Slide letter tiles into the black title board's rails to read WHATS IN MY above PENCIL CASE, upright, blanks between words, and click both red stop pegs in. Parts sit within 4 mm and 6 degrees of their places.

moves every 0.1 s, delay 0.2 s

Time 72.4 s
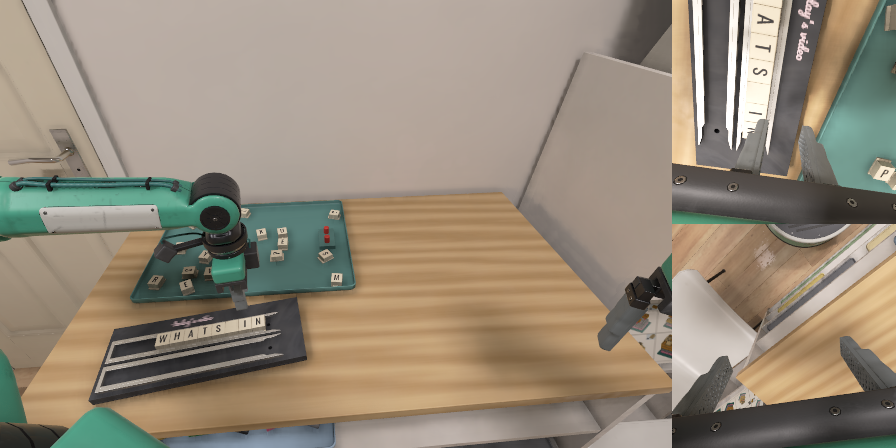C537 R593583297500600499409500542110e657539231 L453620356500600500479500598032e368554318 E525538

L450499548501502501500
L451499548501502501500
L451501548501502501500e502497501
L450501548501502500500e505495506
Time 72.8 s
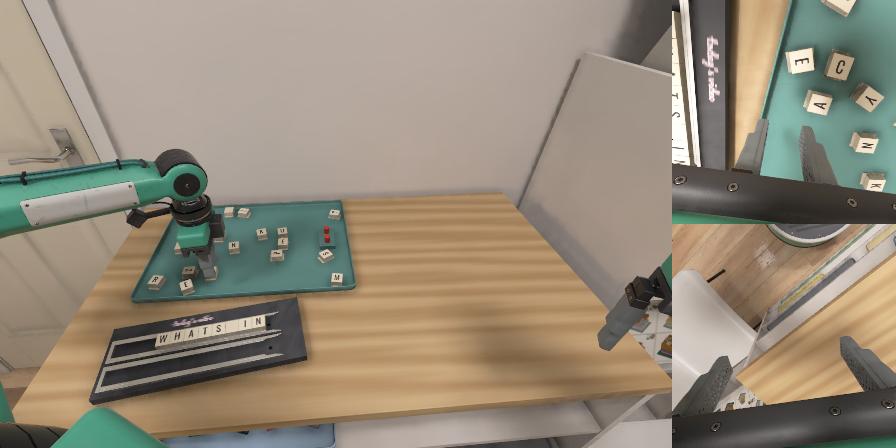C537 R593583297500600499409500542110e657539231 L432620375500600499482501598032e364556313 E525538

L450501548501502500500
L457502541501502501500
L469503530
L483502518501501501500
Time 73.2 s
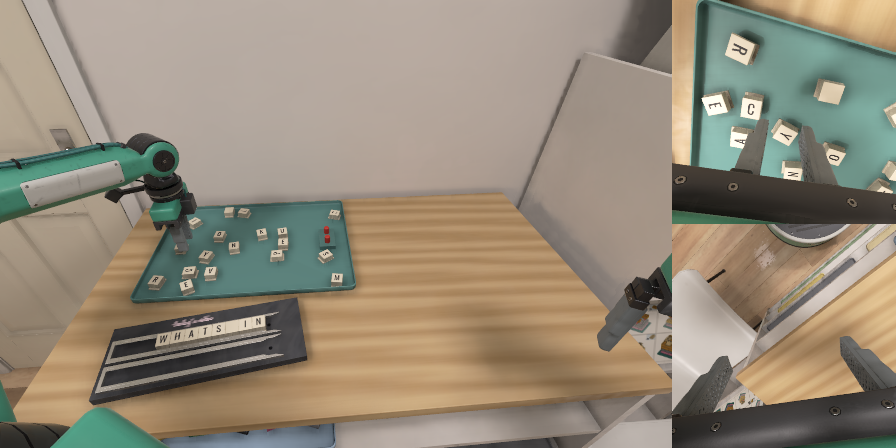C537 R593583297500600499409500542110e657539231 L412621395501600499485501599032e366555315 E525538

L493500508
hold
hold
hold
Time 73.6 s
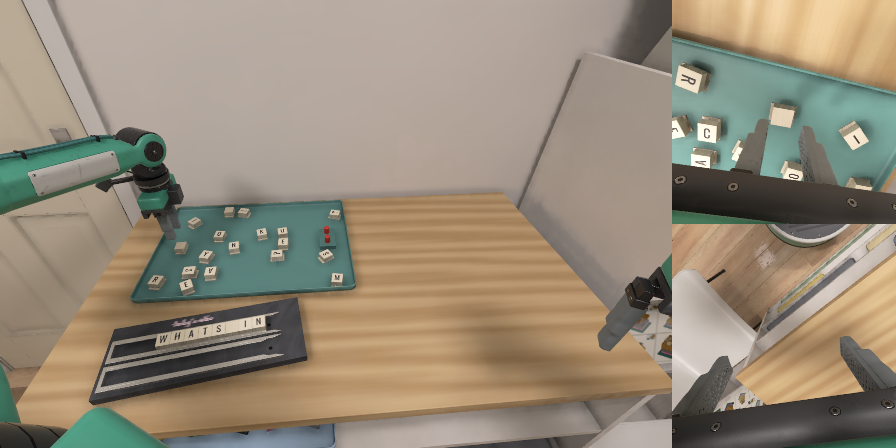C537 R593583297500600499409500542110e657539230 L405623402500600500486500599032e368555317 E525538

hold
hold
L502498498
hold
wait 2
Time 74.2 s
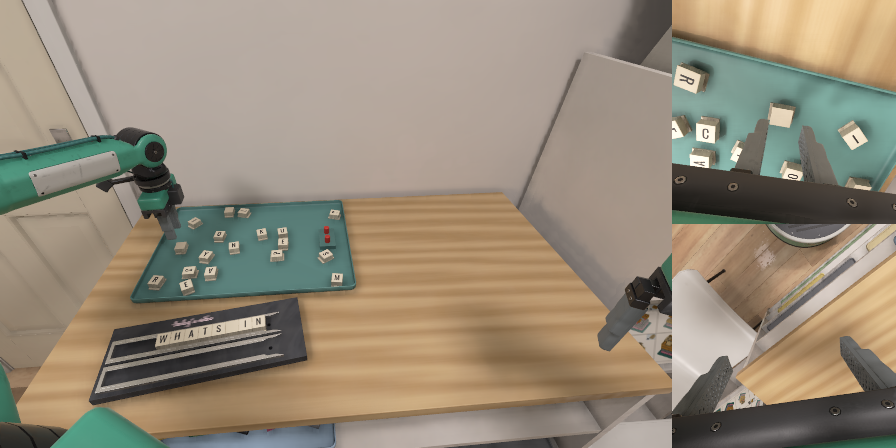C537 R593583297500600499409500542110e657539230 L405622402500600500486500599032e368555317 E525538

L501506498
L502513498500501500500
L502519498
L502521498
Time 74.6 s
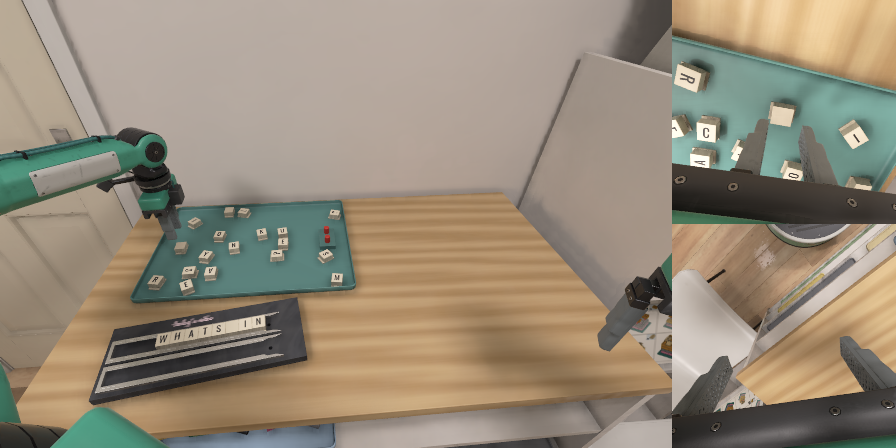C537 R593583297500600499409500542110e657539231 L405624401500600500486500599032e368555318 E525538

L501518498
L501512498
L500505499
hold
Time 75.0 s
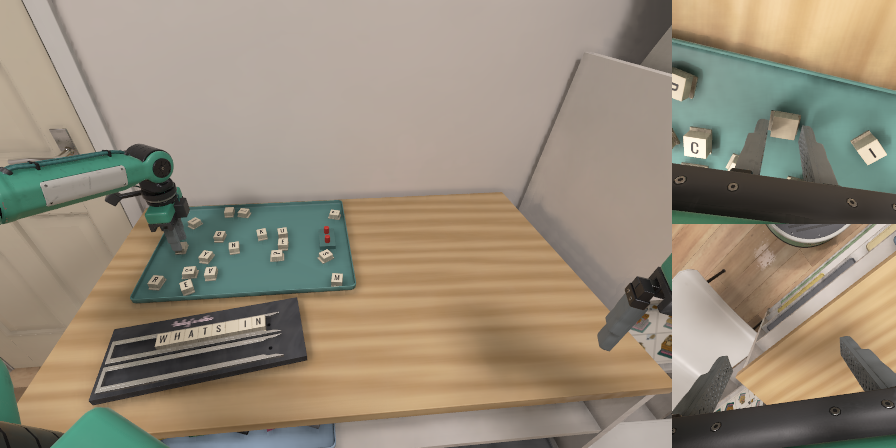C537 R593583297500600499409500542110e657539230 L406632401500600500487500599032e369556319 E525538

hold
hold
L501499498500501500468
hold
hold
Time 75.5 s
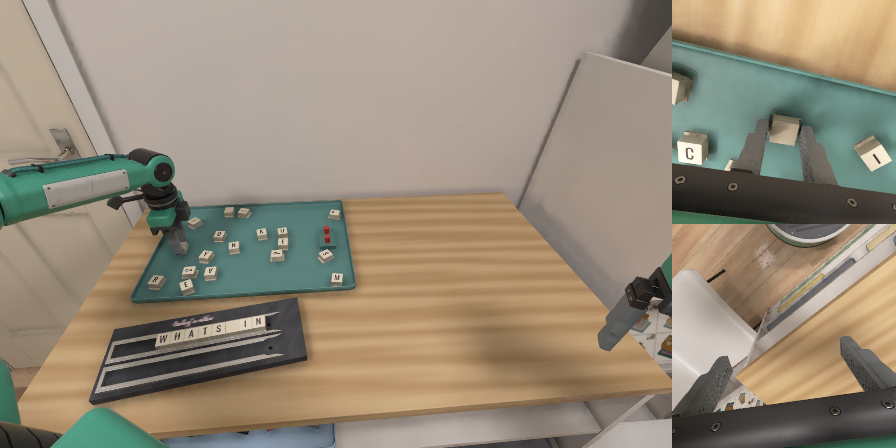C537 R593583297500600499409500542110e657539230 L406633401500600500487500599032e369556319 E525538

hold
L500492499
L500481499
L505473496
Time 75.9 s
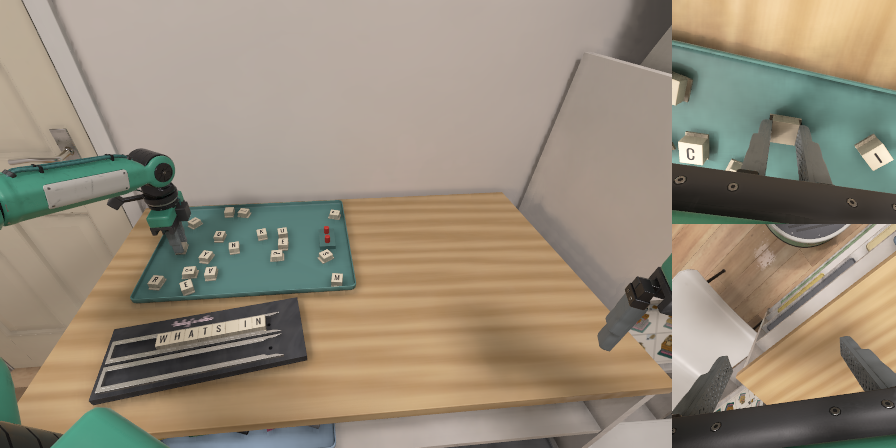C537 R593583297500600499409500542110e657539230 L406632401500600500488500599025e369556319 E525538

L513470490500499500500
L526476479e498496496
L540485469500498500500e498497497
L549494462500498500500e500497499
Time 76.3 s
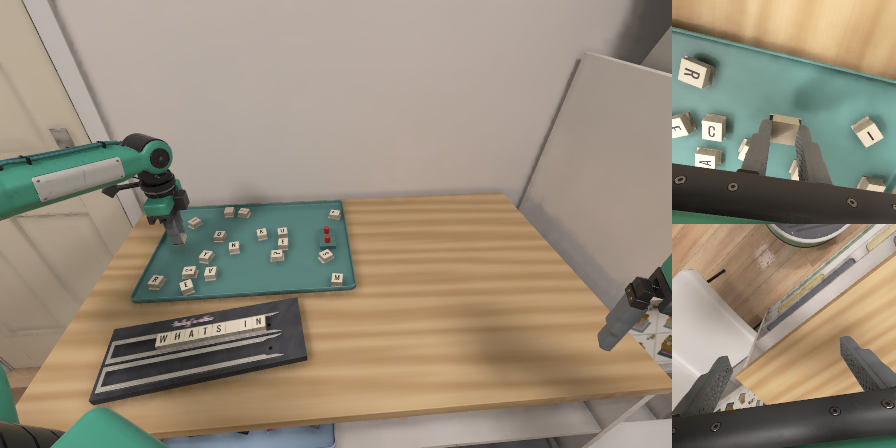C537 R593583297500600499409500542110e657539230 L413622396500600500486500599025e367555316 E525538

L551498460500498500500
L552499460500498500500
L552500460
L553500460499498499500
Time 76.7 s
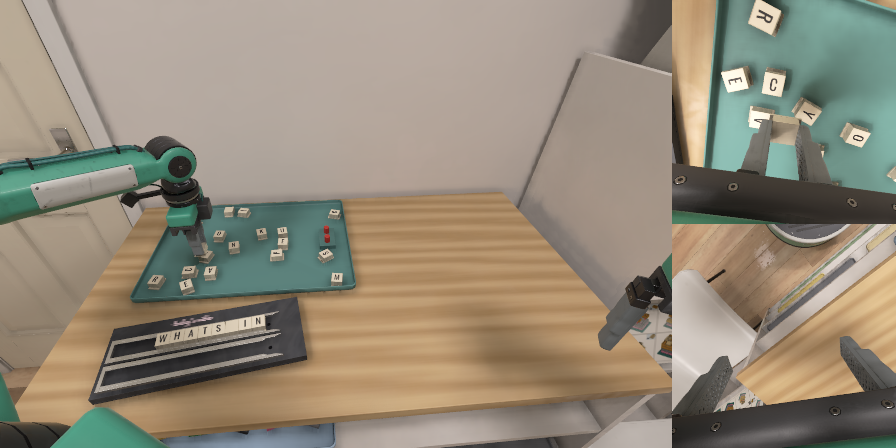C537 R593582297500600499409500542110e657539231 L434621380499600501483499599025e367554316 E525538

L553500460499498499500e517491520
L553500459499498499500e519488522
L552500460500498499500
L553502460500498499500
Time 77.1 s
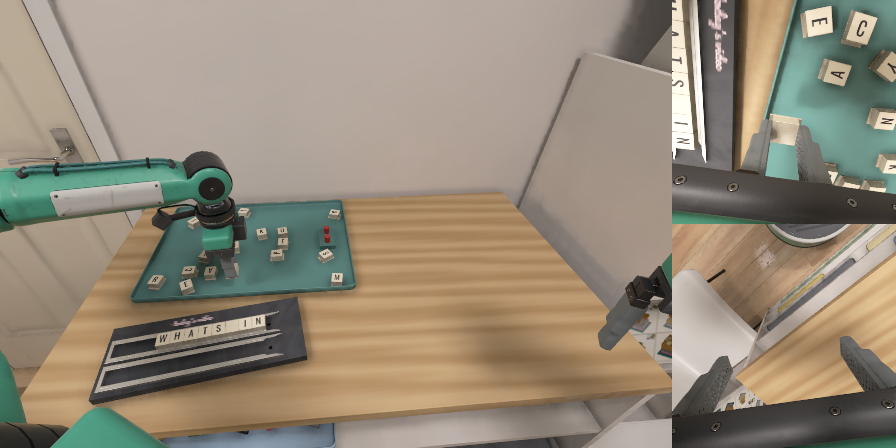C537 R593582297500600499409500542110e657539231 L456621364500600500481500598025e373551323 E525538

L553503459499498500500
L545503465e535489530
L533503474500499499500e529492522
L519503484500499499500e518496513
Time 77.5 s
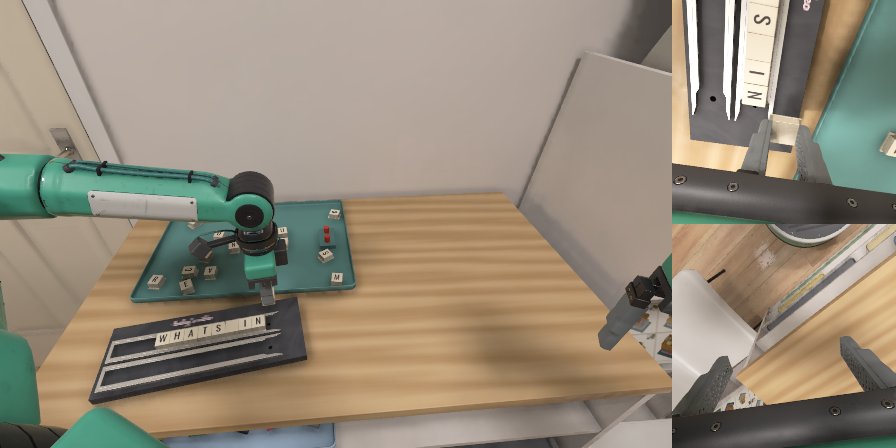C537 R593583297500600499409500542110e657539230 L475623349499600500478500598025e385547335 E525538

L508502492
hold
hold
hold
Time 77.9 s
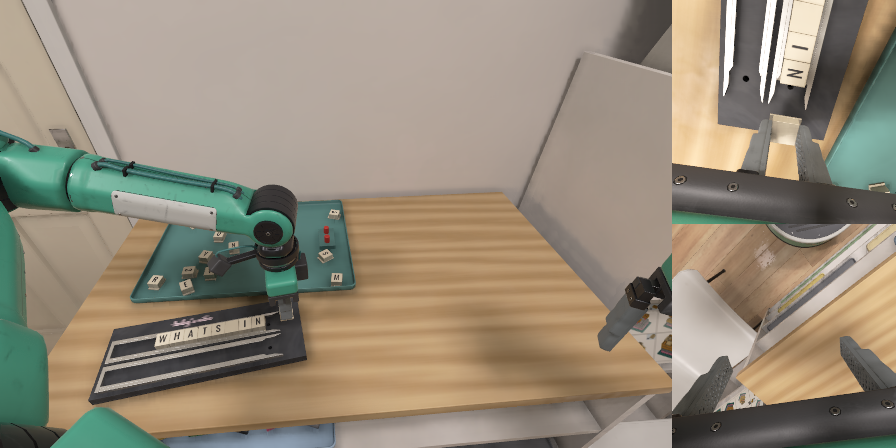C537 R593583297500600499409500542110e657539230 L479623347500600500477500597025e390546338 E525538

hold
hold
L499499500
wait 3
L500507499
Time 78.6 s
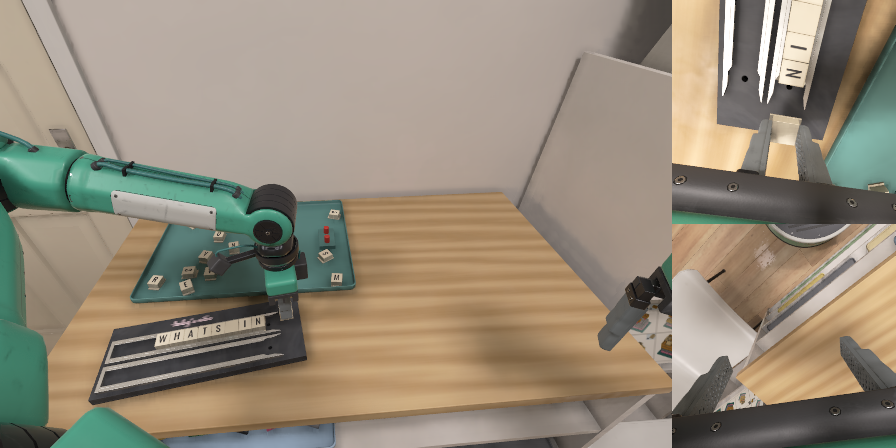C537 R593583297500600499409500542110e657539231 L479623347500600500477500597025e389546338 E525538

L499514499
L498516498
L495513498
L491508497
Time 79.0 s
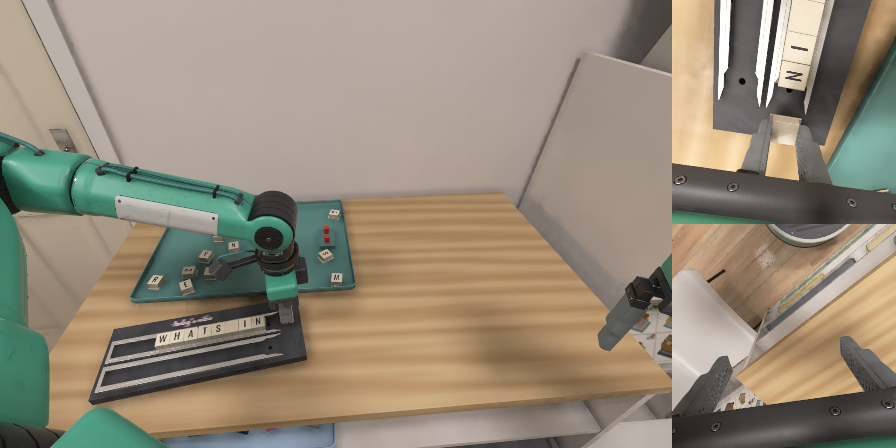C537 R593583297500600499409500542110e657539230 L479628347500600500477500597025e390548339 E525538

L487504496
L482502495
L478502494
L476501494
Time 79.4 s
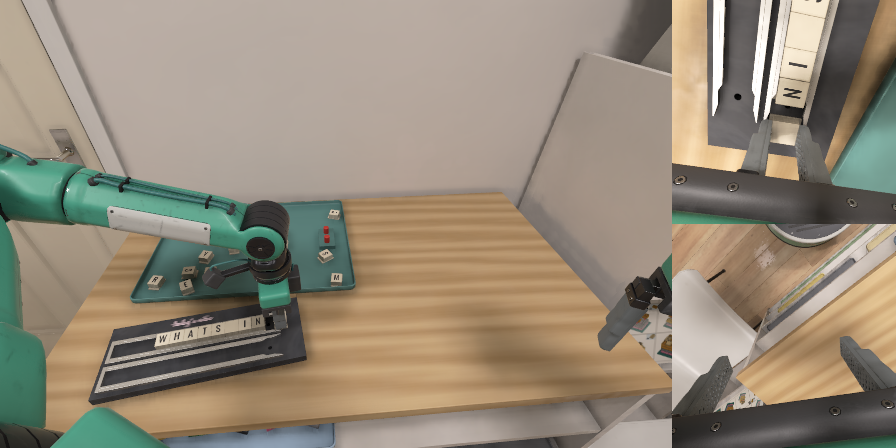C537 R593583297500600499409500542110e657539231 L474630346500600500478500597025e385550336 E525538

L478500495
L486500497
L495500498
hold
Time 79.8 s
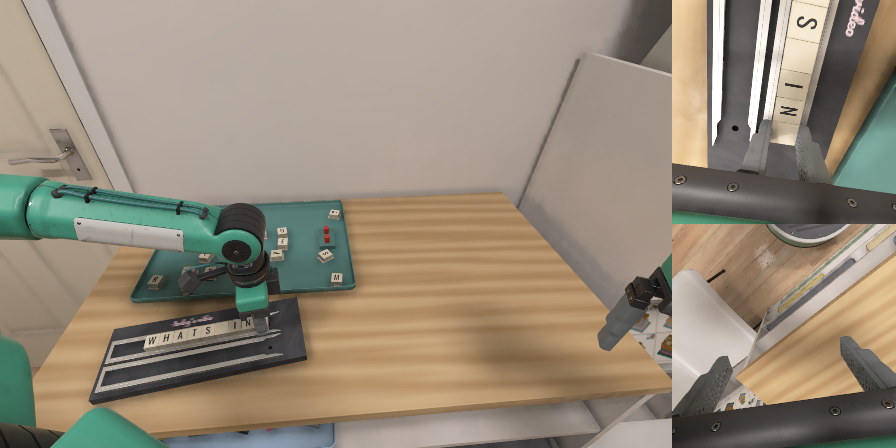C537 R593583297500600499409500542110e657539231 L466630344500600500477500597025e378552329 E525538

hold
L500499499
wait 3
L500499499500500500510
L500499499500500500507
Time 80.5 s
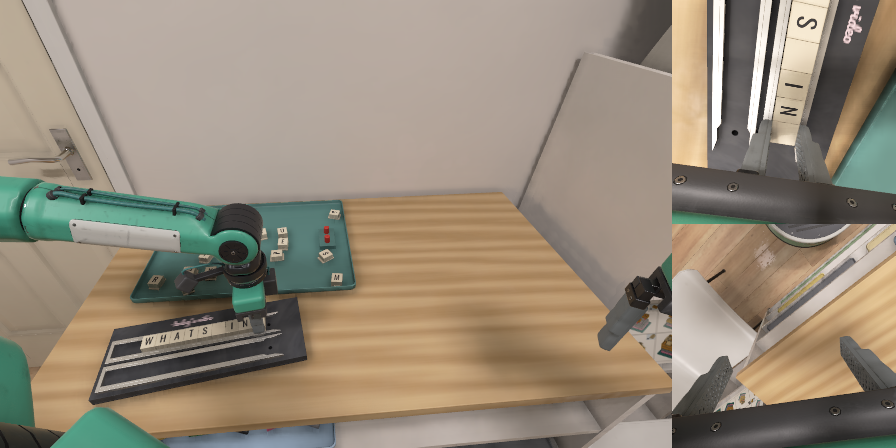C537 R593583297500600499409500542110e657539231 L466630344500600500477500597025e377552329 E525538

hold
L500493499
L501486500
L506479504500502500500
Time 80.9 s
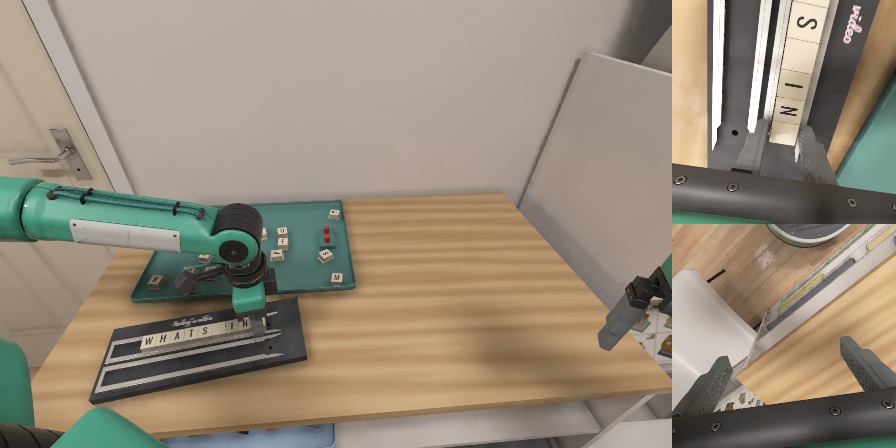C537 R593583297500600499409500542110e657539231 L466630344500600500477500597032e377552329 E525538

L514475511500503500500
L527481522500506500500
L539490532500509500500e540484532
L546497537500511500500
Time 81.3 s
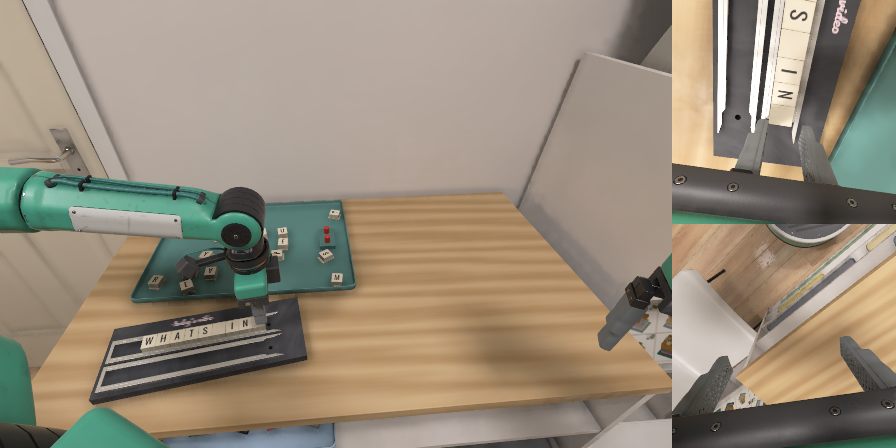C537 R593583297500600499409500542110e657539231 L470621348500600500480500598032e382548333 E525538

L547499538501511500500
L546501537501511500500
L545502536501511499500e551498525
L538503530500509499500e543498519
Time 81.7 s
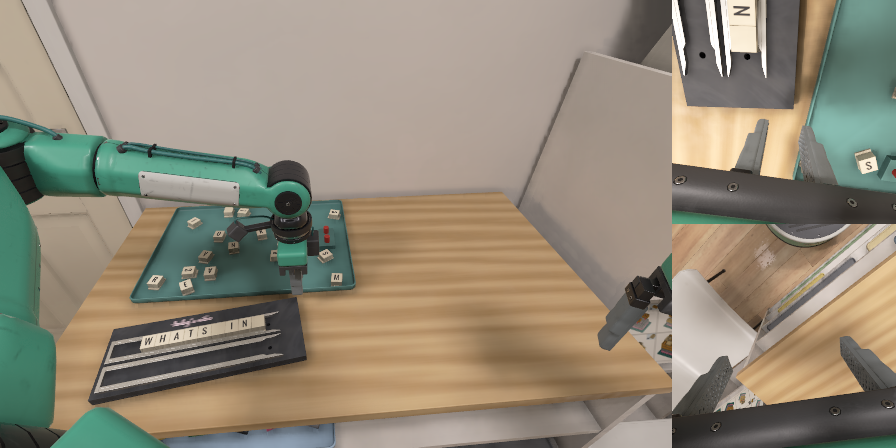C537 R593583297500600499409500542110e657539230 L490620365499600500498500600032e402544346 E525538

L526503521500506499500
L513502511501503500500
hold
hold
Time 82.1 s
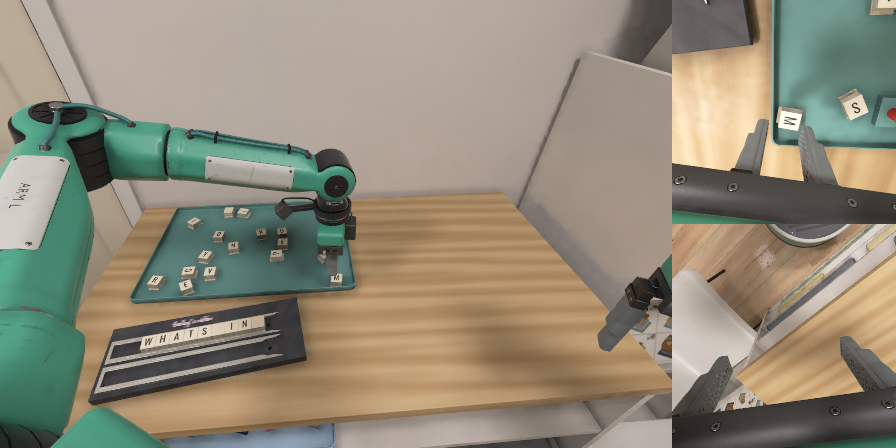C537 R593583297500600499409500542110e657539230 L502622375500600500507501600032e415544352 E525538

hold
hold
hold
L499506499
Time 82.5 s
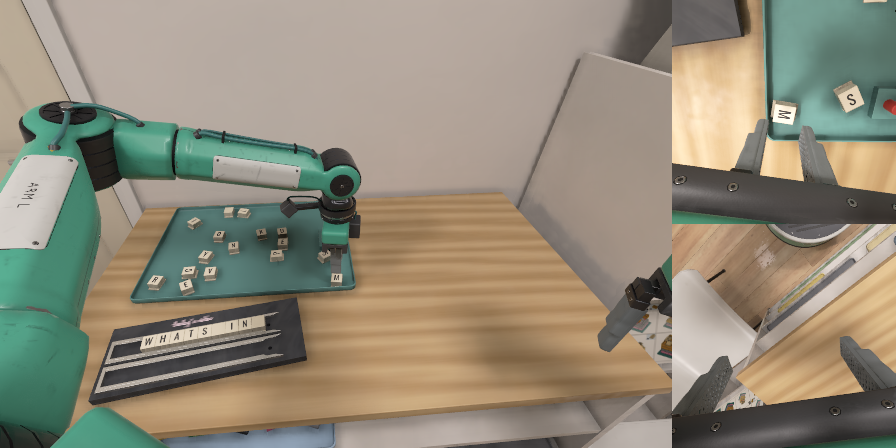C537 R593583297500600499409500542110e657539230 L502622375499600500508500600032e416544352 E525538

L499513499500500499500
L499520499
L500522500
L500519499
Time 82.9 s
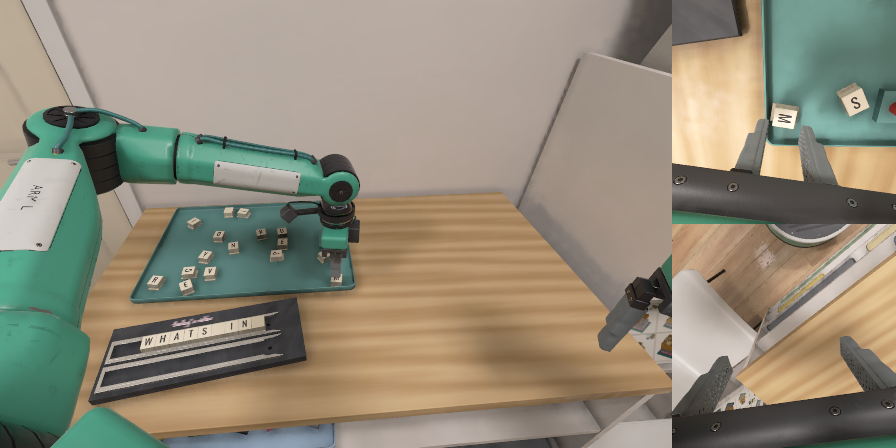C537 R593583297500600499409500542110e657539230 L502627375500600500508500600032e416547352 E525538

L500512499
L499505499
hold
hold
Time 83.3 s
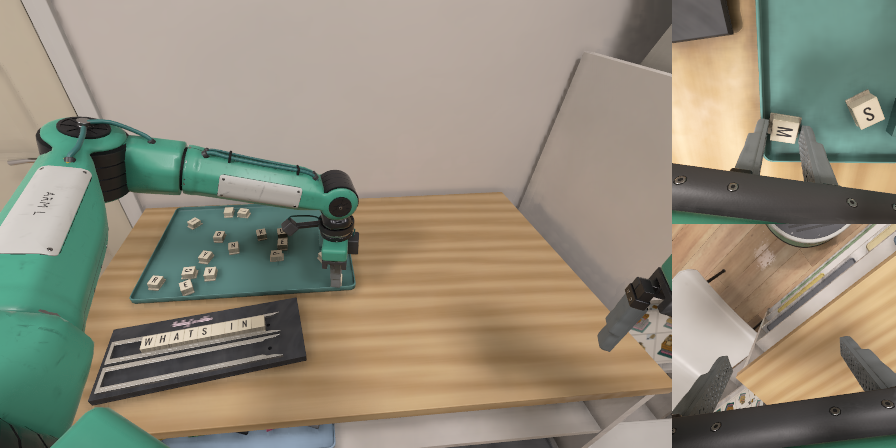C537 R593583297500600499409500542110e657539230 L502633375500600500508500600032e416550353 E525538

L500499500500500500468
hold
hold
hold
L500493499
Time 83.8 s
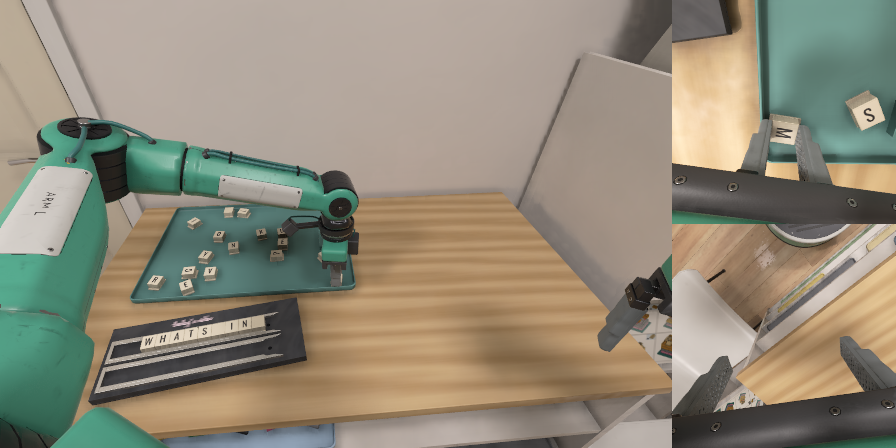C537 R593583297500600499409500542110e657539230 L502633375500600500508500600025e417550353 E525538

L500482499e500490499
L496473495500498500500
L489471487500496500500
L479478475500493500500
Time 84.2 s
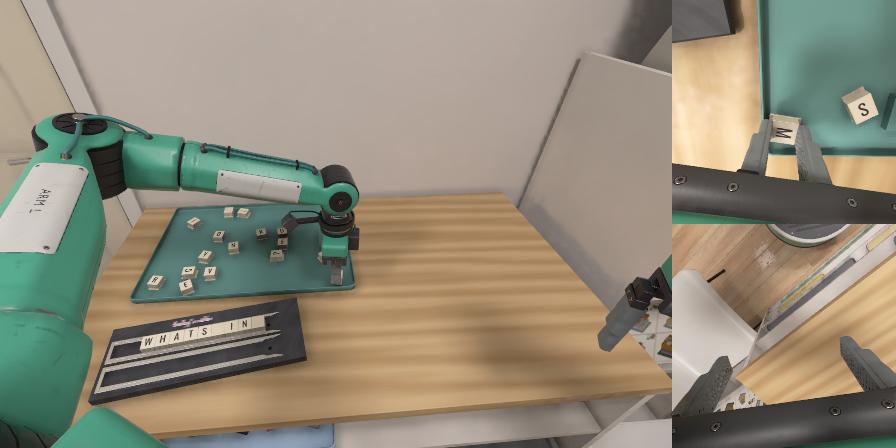C537 R593583297500600499409500542110e657539230 L502627375500600500507500600025e415546352 E525538

L468489463500489500500
L461498454499486500500e461501481
L458501451499485501500e459502478
L463502457499487501500e464504479
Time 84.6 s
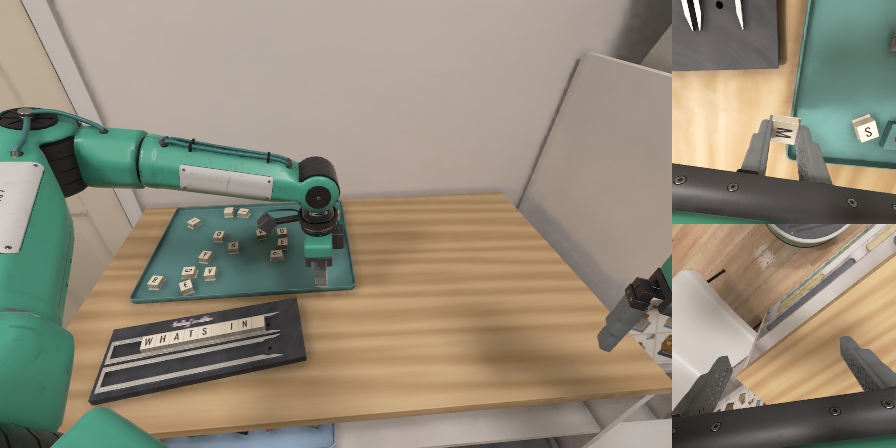C537 R593583297500600499409500542110e657539230 L491621361501600501492499600025e401545345 E525538

L473503468500491500500e474505483
L485503481500495500500
L494501491
hold
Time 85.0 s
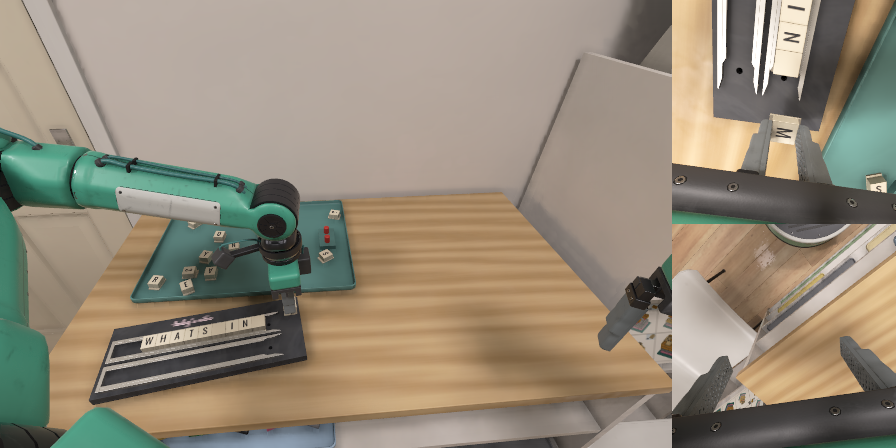C537 R593582297500600499409500542110e657539231 L479622347501600501478499598025e389546338 E525538

hold
hold
L499507499
L499515499
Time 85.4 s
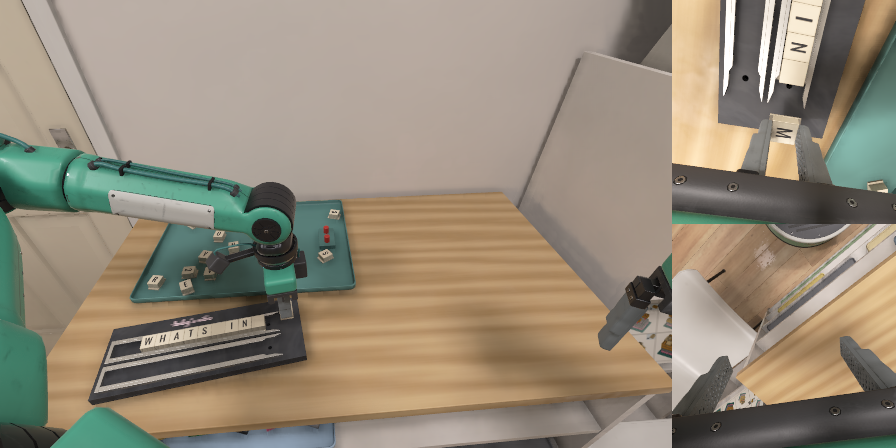C537 R593583297500600499409500542110e657539231 L479622347500600500478500598025e389546338 E525538

L498517498
L496513498
L491508497
L487504496
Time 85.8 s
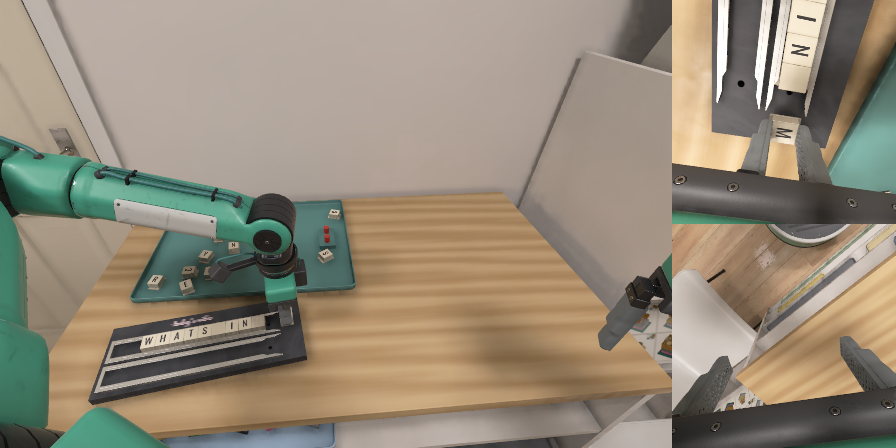C537 R593583297500600499409500542110e657539230 L478628347500600500478500598025e389549338 E525538

L481502495
L477501494
L476501494
L479500495
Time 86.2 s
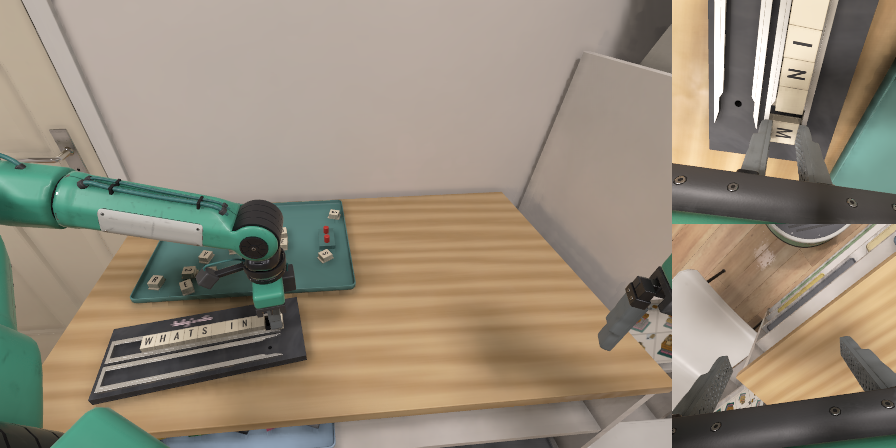C537 R593583297500600499409500542110e657539231 L471629345501600500478500598025e382551333 E525538

L487499497
hold
hold
hold
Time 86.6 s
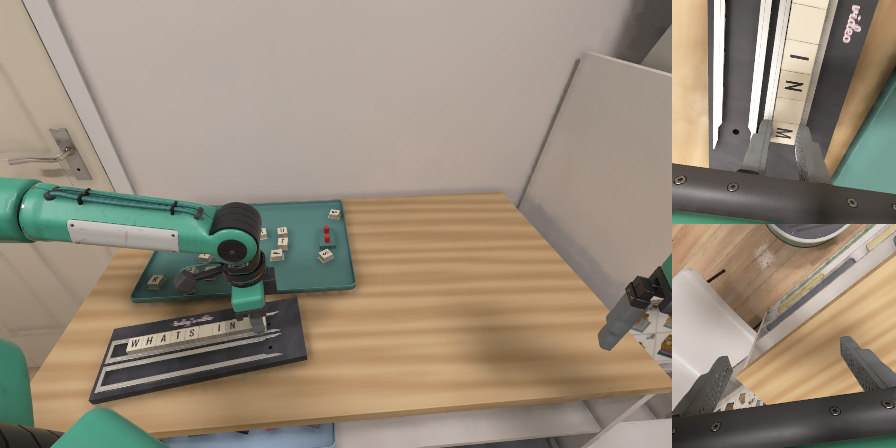C537 R593582297500600499409500542110e657539231 L466629344500600500478500598025e377552328 E525538

L500499499500500500510
L500499499500500500507
hold
hold
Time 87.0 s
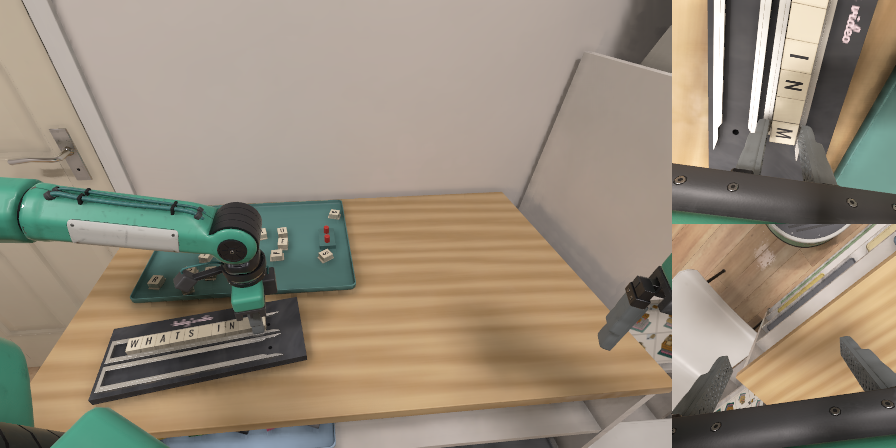C537 R593582297500600499409500542110e657539231 L466629344500600500478500598031e377552328 E525538

L500498499
L500492499
L499484500
L493478507500502500500
L485478517500504500500
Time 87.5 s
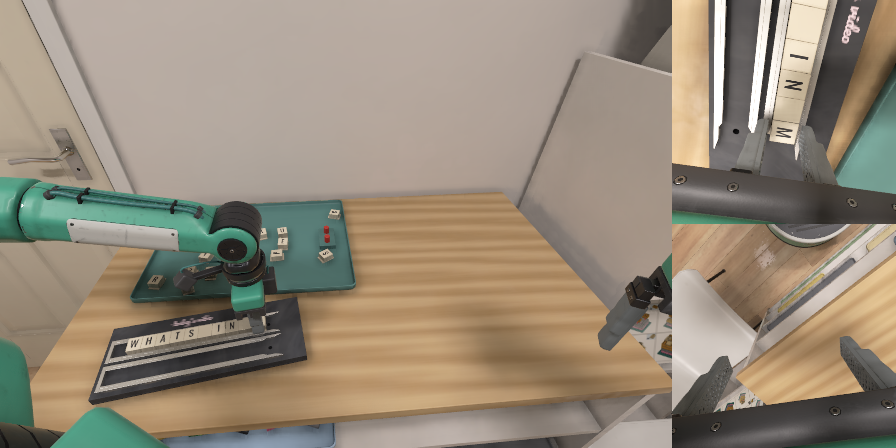C537 R593583297500600499409500542110e657539231 L466626344500600500478500598032e376552328 E525538

L473486531500507500500e486500484
L463494542500510501500e485501483
L458499548500512501500
L458500549500513500500
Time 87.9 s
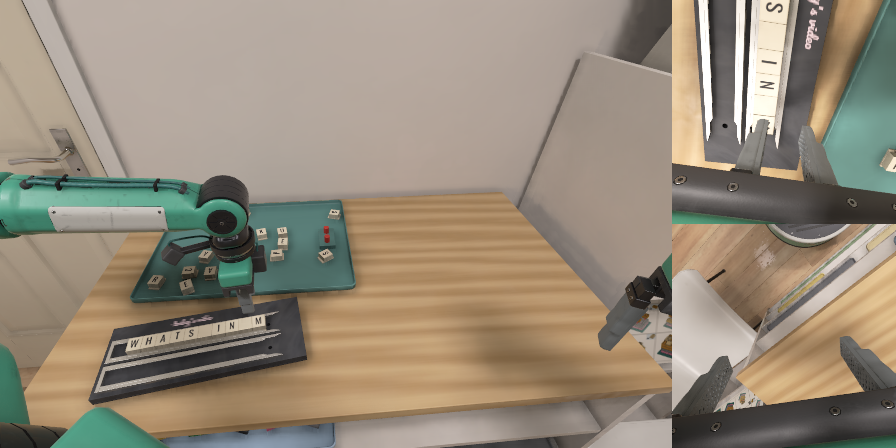C537 R593583297500600499409500542110e657539231 L458620354500600500485500599032e370552321 E525538

L458500549500513500500
L458500549501512501500
L458501549501512501500
L460503548501512500500
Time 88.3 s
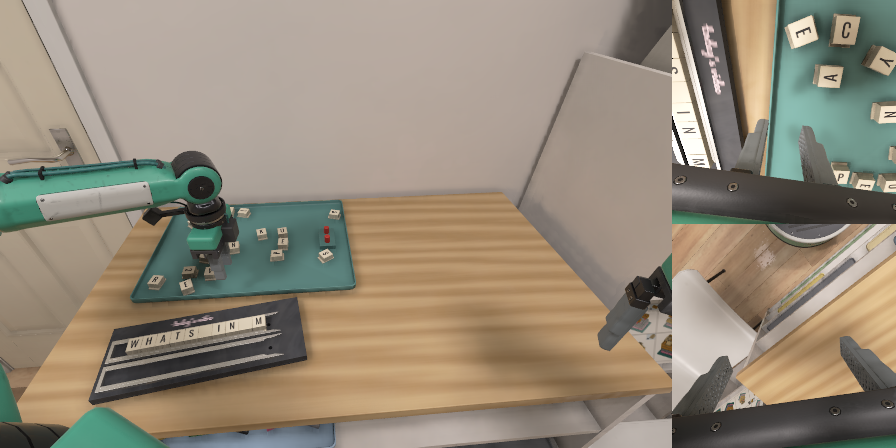C537 R593583297500600499409500542110e657539231 L440621374501600499504501600032e368554317 E525538

L468503538501510500500
L479503525501507501500e506496507
L490501512e504496505
Le503498504
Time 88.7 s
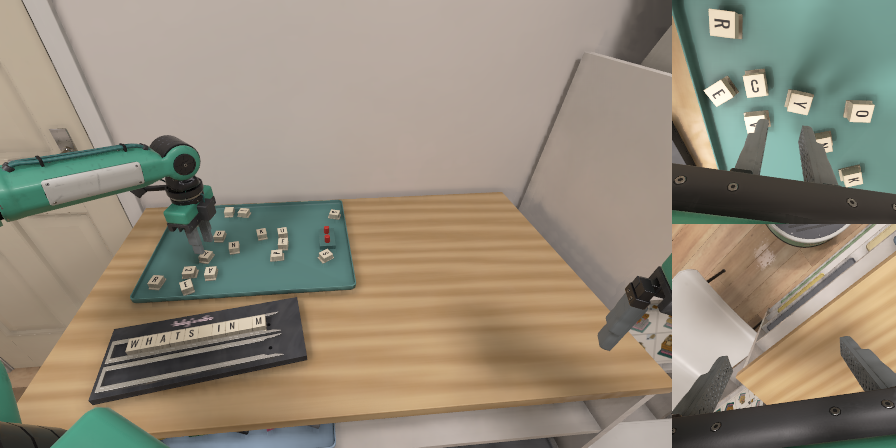C537 R593583297500600499409500542110e657539230 L425622391501600499519501598032e369554319 E525538

hold
hold
hold
hold
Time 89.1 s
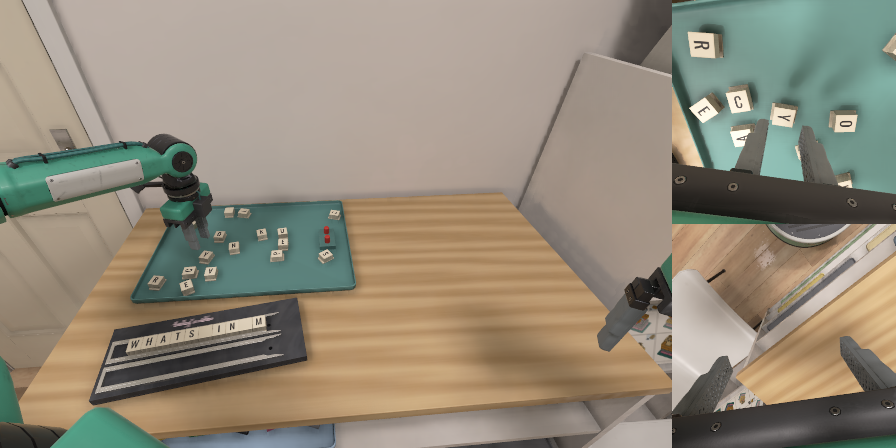C537 R593583297500600499409500542110e657539231 L423623393500600500520500598032e369554319 E525538

L501498499
L502498498
hold
hold
hold
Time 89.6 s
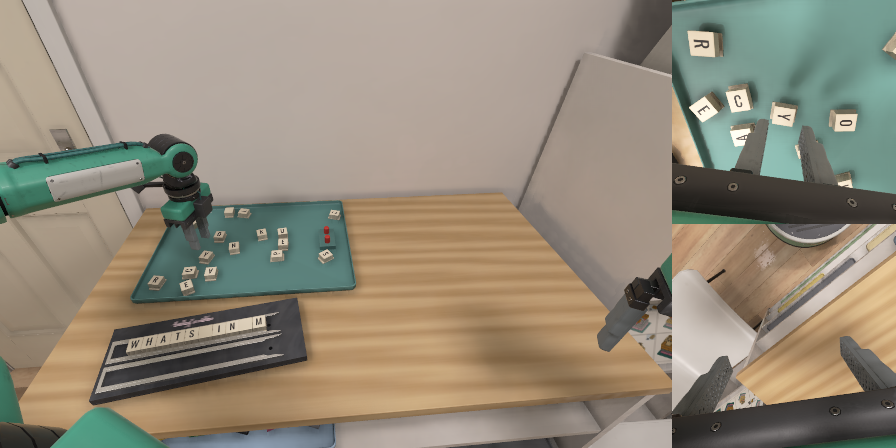C537 R593583297500600499409500542110e657539231 L424623393500600500520500598032e369554319 E525538

L500505499
L501513499
L501519499
L501521498
L500517498
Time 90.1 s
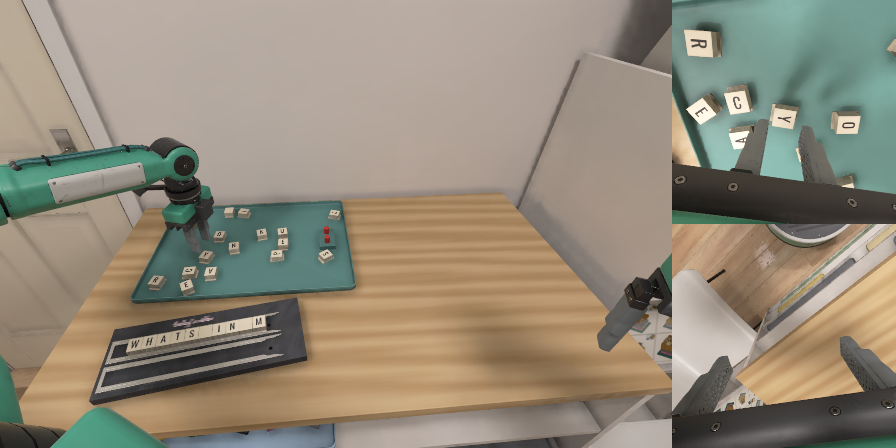C537 R593583297500600499409500542110e657539231 L424627393500600500520500598032e370555320 E525538

L500512499
L500505499
hold
hold
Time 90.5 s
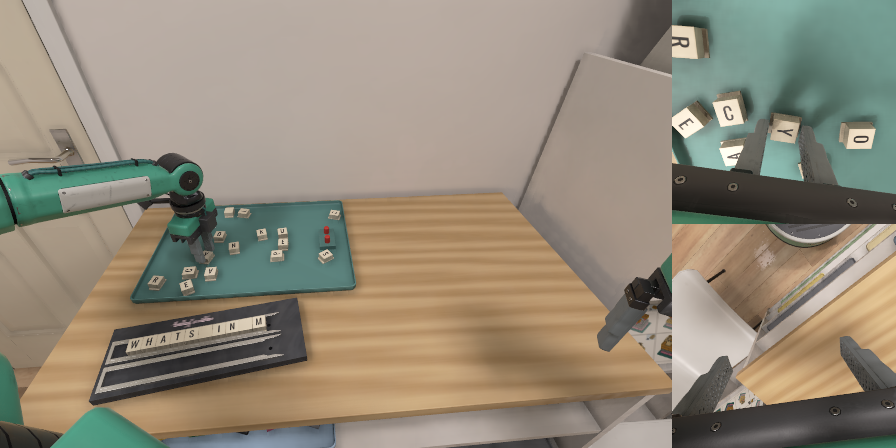C537 R593583297500600499409500542110e657539230 L424634393500600500520500598032e371555321 E525538

hold
L500499499500500500468
hold
hold
hold
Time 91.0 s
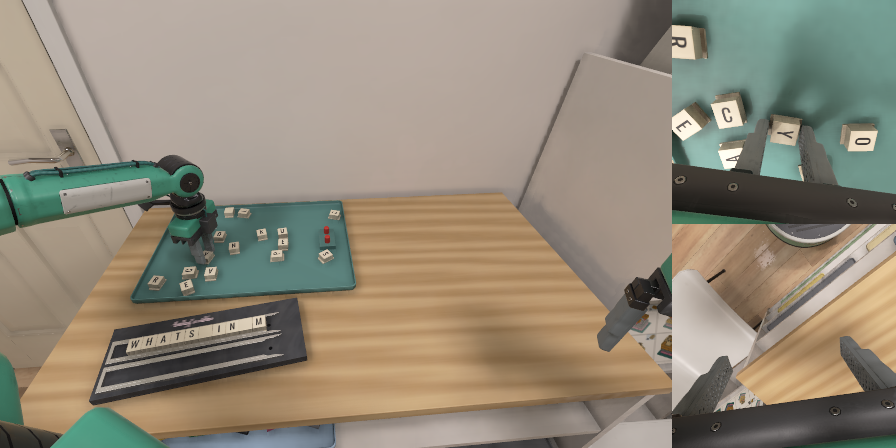C537 R593583297500600499409500542110e657539231 L424634393500600500520500598025e370556321 E525538

L501493499
L501482499
L504473495501499500500
L511470489501498500500
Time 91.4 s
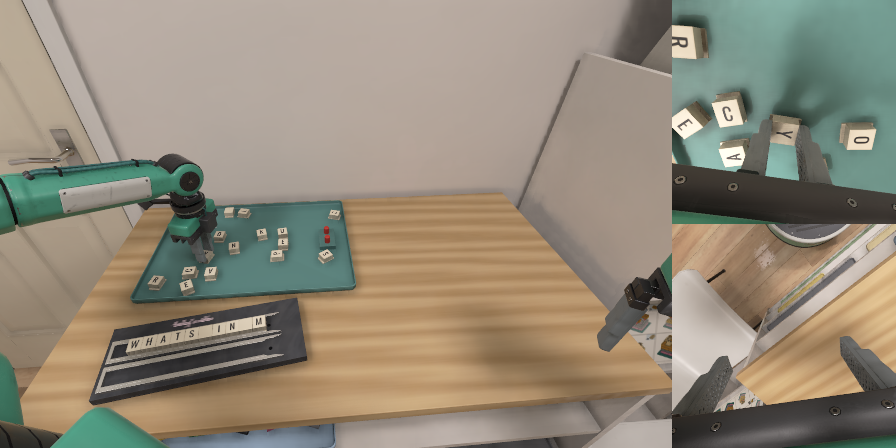C537 R593583297500600499409500542110e657539230 L424631393500600500520500598025e370555320 E525538

L523476479500495500500e501494500
L535485470499492500500e503492503
L543494463499491500500
L546498460500490500500
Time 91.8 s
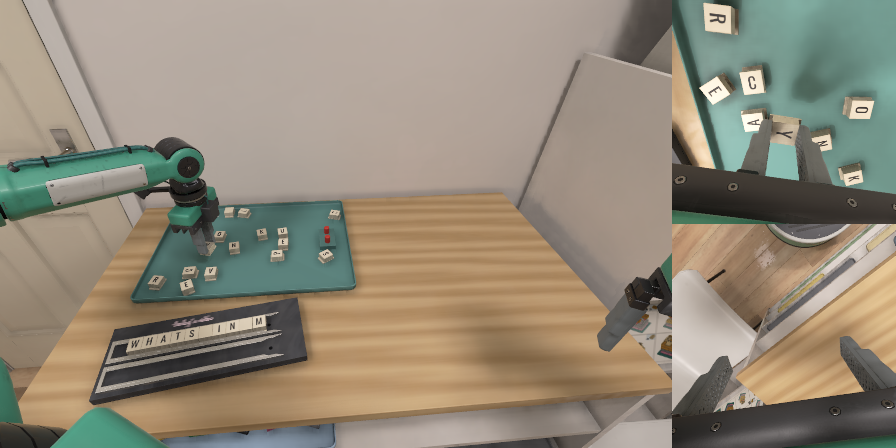C537 R593582297500600499409500542110e657539231 L435621384500600500512500599025e369553319 E525538

L546499459500490500500
L545499460500490499500
L546500460499490499500
L546501460499490499500e522489522
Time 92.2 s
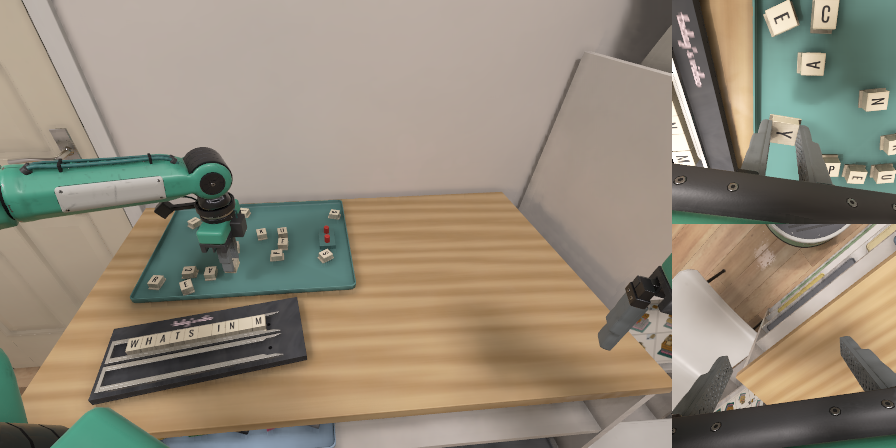C537 R593582297500600499409500542110e657539231 L452621370499600501499499600025e373552323 E525538

L546502460499490499500
L546502460500490500500
L540503465500491500500
L530503474500493499500
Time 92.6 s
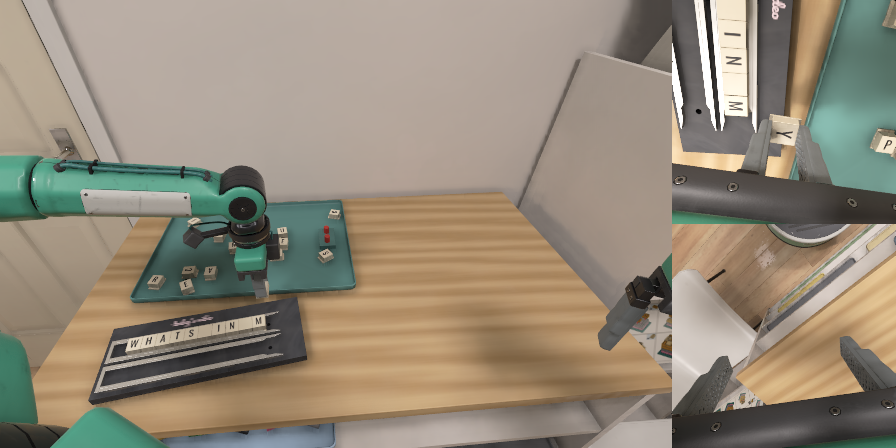C537 R593582297500600499409500542110e657539231 L473622352499600501483499599025e383548333 E525538

L516502485499496499500
L506501493
L501500497
hold
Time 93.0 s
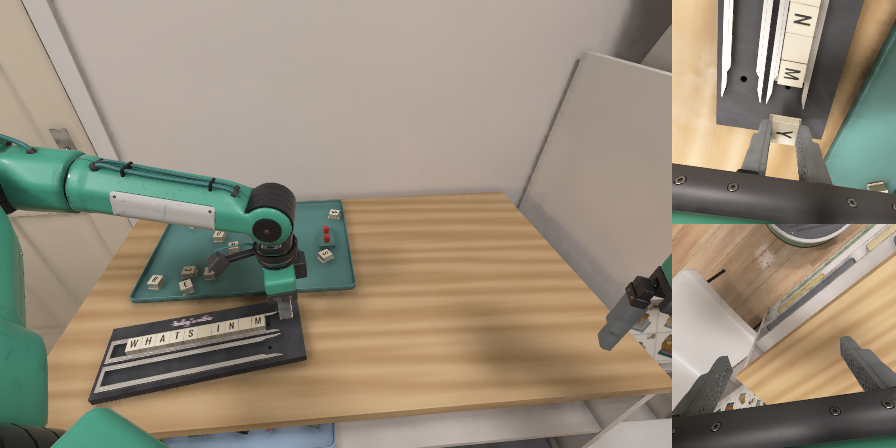C537 R593582297500600499409500542110e657539231 L479623347500600500478500597025e389547338 E525538

hold
hold
hold
L499499500
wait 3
